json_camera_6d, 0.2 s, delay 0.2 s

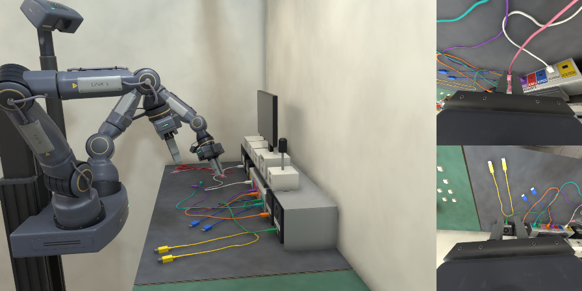R -116 33 1010, 33 90 29, -28 -20 94, 24. L 5 113 1487, 40 90 -17, 70 -17 69, 9. Base. Camera 521, -4 -98 -22
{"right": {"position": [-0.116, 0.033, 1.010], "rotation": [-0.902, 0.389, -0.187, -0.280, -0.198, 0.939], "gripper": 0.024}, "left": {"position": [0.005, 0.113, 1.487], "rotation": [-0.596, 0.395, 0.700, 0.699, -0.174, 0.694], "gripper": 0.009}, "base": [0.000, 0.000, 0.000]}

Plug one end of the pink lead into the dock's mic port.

{"right": {"position": [-0.116, 0.033, 1.009], "rotation": [-0.902, 0.389, -0.187, -0.281, -0.200, 0.939], "gripper": 0.024}, "left": {"position": [0.048, 0.126, 1.429], "rotation": [-0.792, 0.473, 0.385, 0.323, -0.210, 0.923], "gripper": 0.000}, "base": [0.000, 0.000, 0.000]}
